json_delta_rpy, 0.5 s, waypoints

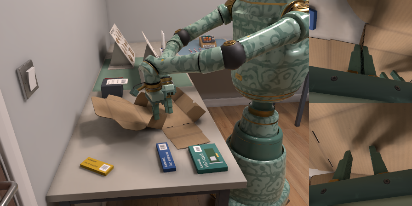R 493 -1 822, -3 36 -93, 6 -93 -36, 35. L 583 124 871, -6 0 -100, 8 -100 -1, 3. Base. Camera 781 1018 1370, -19 -88 -43, -97 23 -4

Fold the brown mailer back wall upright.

{"right": {"position": {"x": 2.2, "y": -0.7, "z": -10.9}, "rotation": {"roll": 0.6, "pitch": -0.2, "yaw": -0.1}, "grip": 0.33}, "left": {"position": {"x": -47.6, "y": -4.9, "z": -11.3}, "rotation": {"roll": 0.4, "pitch": -9.4, "yaw": -1.3}, "grip": 0.00}, "base": {"forward": -0.1, "left": -0.1, "turn_left": 0.0}}
